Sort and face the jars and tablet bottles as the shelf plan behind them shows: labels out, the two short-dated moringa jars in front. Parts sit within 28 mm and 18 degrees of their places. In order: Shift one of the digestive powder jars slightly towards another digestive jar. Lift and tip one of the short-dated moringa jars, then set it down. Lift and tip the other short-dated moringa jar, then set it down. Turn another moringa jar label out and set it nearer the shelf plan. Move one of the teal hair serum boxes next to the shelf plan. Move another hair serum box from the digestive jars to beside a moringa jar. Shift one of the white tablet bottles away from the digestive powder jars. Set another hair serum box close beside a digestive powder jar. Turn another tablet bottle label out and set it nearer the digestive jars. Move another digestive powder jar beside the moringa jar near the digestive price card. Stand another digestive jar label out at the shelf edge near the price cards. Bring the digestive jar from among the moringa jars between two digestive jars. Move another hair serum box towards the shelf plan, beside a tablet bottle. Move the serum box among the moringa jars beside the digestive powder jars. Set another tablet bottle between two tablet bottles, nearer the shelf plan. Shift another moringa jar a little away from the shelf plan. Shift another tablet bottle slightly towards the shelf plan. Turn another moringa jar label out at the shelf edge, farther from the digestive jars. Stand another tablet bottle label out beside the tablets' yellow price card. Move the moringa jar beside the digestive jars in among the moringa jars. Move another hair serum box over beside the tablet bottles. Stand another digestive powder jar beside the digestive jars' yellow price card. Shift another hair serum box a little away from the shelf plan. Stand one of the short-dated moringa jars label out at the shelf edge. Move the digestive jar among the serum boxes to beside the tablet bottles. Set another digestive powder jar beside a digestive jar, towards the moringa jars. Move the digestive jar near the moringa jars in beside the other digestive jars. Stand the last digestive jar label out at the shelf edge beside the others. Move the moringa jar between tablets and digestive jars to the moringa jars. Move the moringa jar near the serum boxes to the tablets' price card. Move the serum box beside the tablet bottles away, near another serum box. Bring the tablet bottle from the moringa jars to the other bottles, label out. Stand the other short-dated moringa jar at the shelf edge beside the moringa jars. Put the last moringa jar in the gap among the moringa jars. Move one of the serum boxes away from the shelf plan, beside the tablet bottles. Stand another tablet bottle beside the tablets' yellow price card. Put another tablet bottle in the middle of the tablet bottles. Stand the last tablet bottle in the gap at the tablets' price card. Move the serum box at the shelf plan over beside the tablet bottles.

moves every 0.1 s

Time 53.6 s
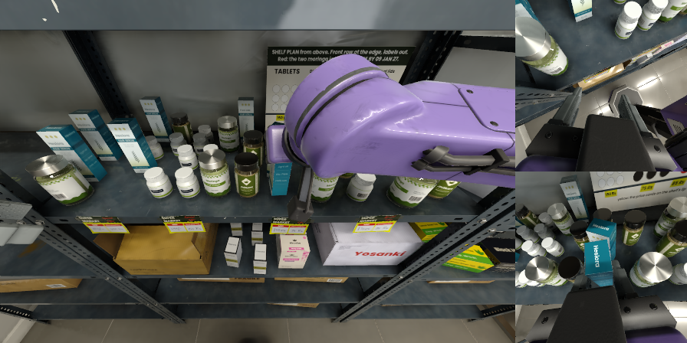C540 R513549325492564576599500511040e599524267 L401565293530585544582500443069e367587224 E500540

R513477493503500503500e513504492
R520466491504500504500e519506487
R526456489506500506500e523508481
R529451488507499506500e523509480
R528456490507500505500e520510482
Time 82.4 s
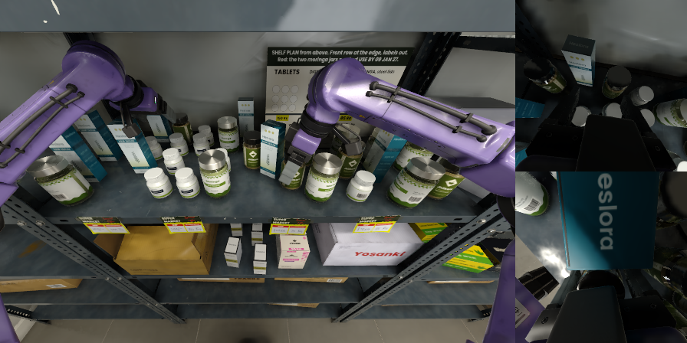C540 R520573338477597512544500590076e600543286 L424553378494570571600505503077e385556279 E500540

R508493495502503503500 L509504506497496499500
R515486491504505507500 L517511512494493498500
R521480488506507511500 L524519517490490497500
R523479487507508512500 L524524524488487495500
R522483487506507511500 L517526527488484495500
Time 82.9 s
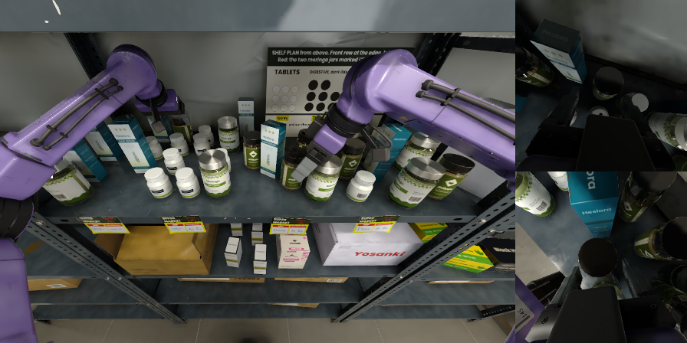C540 R528566333466591522552499585076e610545278 L432560385489579560599501517077e395552287 E500540

R524487486505505508500 L505525528489484496500e541499527
R526492483503504505500 L496524526490485497500
R529496479502503503500 L492519521493489498500
R531498477501503502500 L494513514496493499500
R535497475501504501500e522519471 L497506507
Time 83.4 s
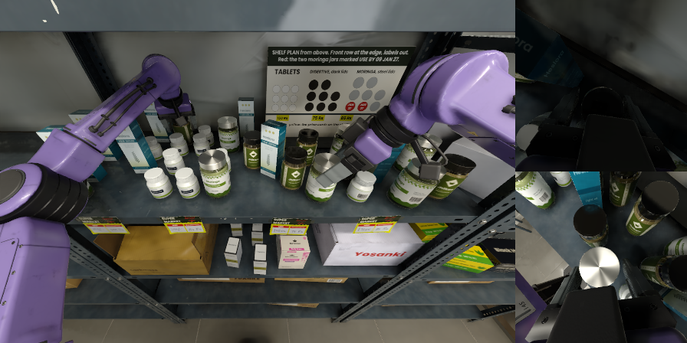C540 R541563325461587528558499582076e622551265 L431569395482587547594500534077e411552296 E500540

R537495474502506501500e520521470 L499502502500499500477
R540496473502507500500
R542498473501507500500
R547500471500508500500
R551502469499509501500
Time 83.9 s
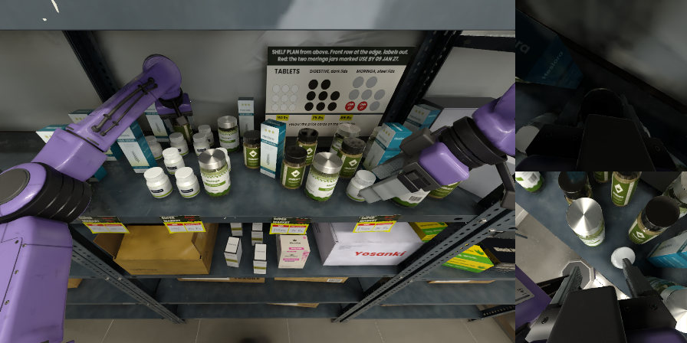C540 R560561313463586535566498575076e631561250 L431569395482587547594500535059e412552297 E500540

R555504467499510501500 L500500500500500500493
R557505467500510501500 L500499500
R558505469500510501500 L500494500500499500504
R558505473500510501500 L500489499
R552505477499509500500 L500486499
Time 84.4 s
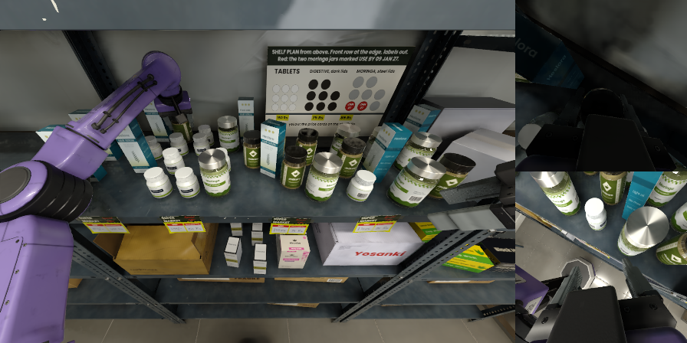C540 R585563299466585541577500563076e634579232 L431567395482587547593500536059e413551297 E500540

R544504481499508500500 L500487499
R532502487499505500500 L500491500
R521501492500504500500
R510501496
hold
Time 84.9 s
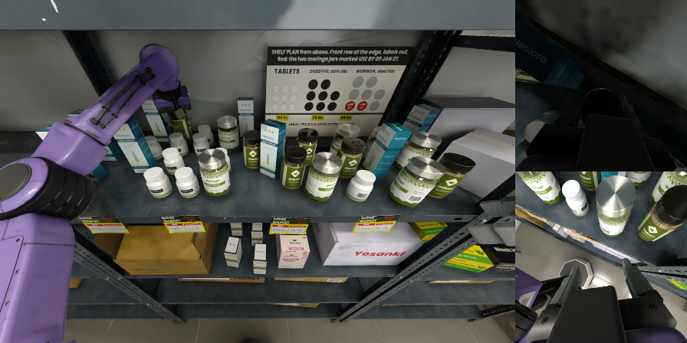C540 R597565294469584544582500558076e633586226 L431564395482587547593500536059e415550297 E500540

hold
hold
L501496498502503500500
L503491497505505500500
L506483495511510501500
L509477492517514502500
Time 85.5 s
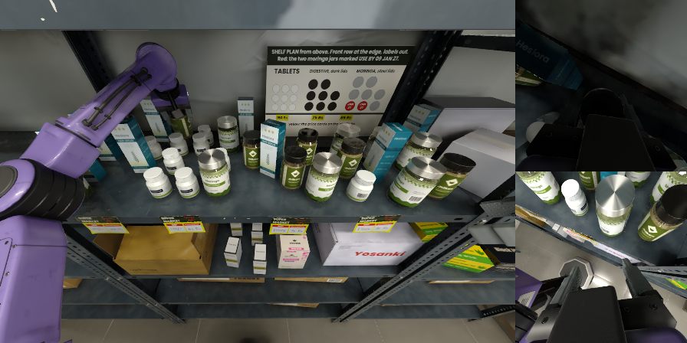C540 R597565294469585543582500558076e633586226 L432561394484584553595499530059e410549295 E500540

L512471486521518502500e456508480
L514467481522520502500e457511478
L519471476519519501500
L525477473515519500500
L532485470510519500500
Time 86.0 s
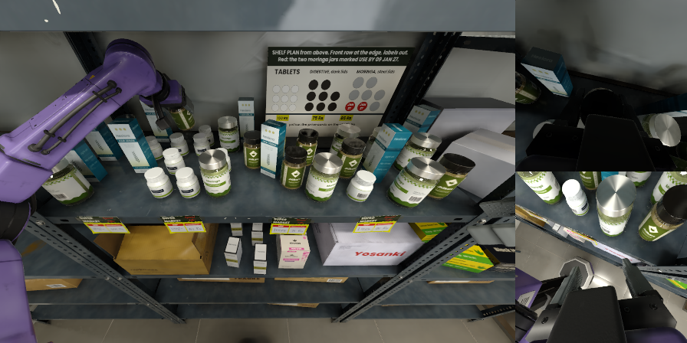C540 R597565294469585543582500558076e633587226 L439549386501563578600497501059e393554285 E500540

R501500500 L537489466507520500500
L541493462505521500500e485508488
L543496458504522500500e487509490
L545498454503523500500e489508492
L548499452502525501500e492504493
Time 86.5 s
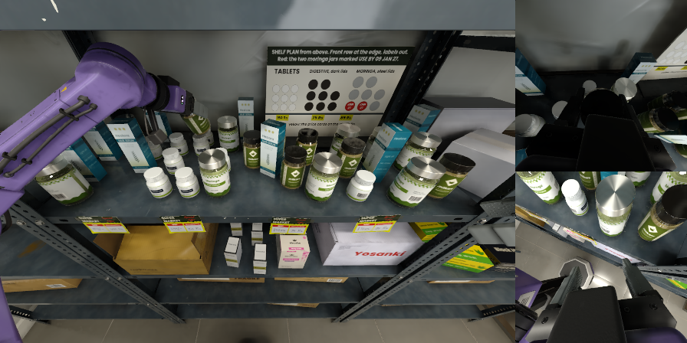C540 R597565294469585543582500558076e633586226 L457546369527556579595498469059e386557279 E500540

L551499451501526501500e496503497
L554498450501527502500e500502501
L551497453500525502500e504500505
L548499458499523502500
L543503466497520503500
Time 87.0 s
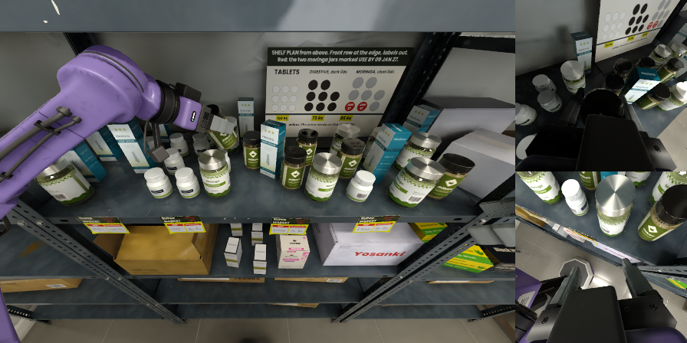C540 R597565294469585543582500558076e633587226 L480545348553556564576502435059e386557280 E500540

L540508471496518505500
R501498502500503500500 L536516472494519508500
R503497505500507501500 L532525469493521512500e518499516
R507494511501515501500 L525532464491524516500e517500515
R510491516501523502500 L517535460489525519500e518498514
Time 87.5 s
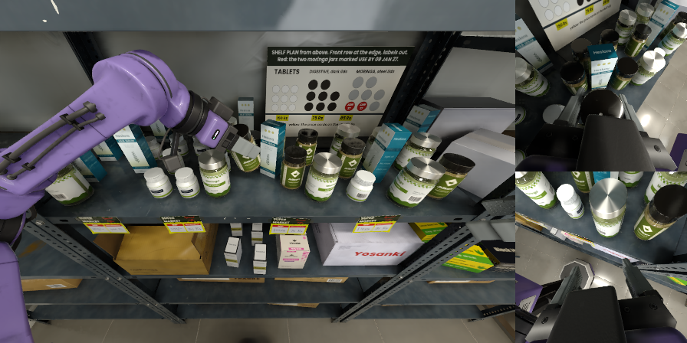C540 R598564296472584546586501551076e633586226 L495553334561569540552504415059e393555286 E500540

R515487521502532502500 L510533463489523518500e516496511
R517485524502539502500 L506528467491519516500e514496509
R519485526503542503500 L504522475493515513500
R519485526503542503500 L503517482495511510500
R518487525503539502500 L502514490
